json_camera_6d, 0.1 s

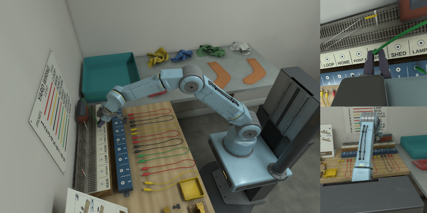R -295 89 995, -56 68 47, -23 -67 70, 10. Base. Camera 865, 0 -72 -69
{"arm": {"position": [-0.295, 0.089, 0.995], "rotation": [-0.794, -0.288, -0.535, -0.229, -0.674, 0.703], "gripper": 0.010}, "base": [0.000, 0.000, 0.000]}

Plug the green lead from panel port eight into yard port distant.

{"arm": {"position": [-0.294, 0.090, 0.997], "rotation": [-0.795, -0.287, -0.535, -0.229, -0.674, 0.703], "gripper": 0.000}, "base": [0.000, 0.000, 0.000]}
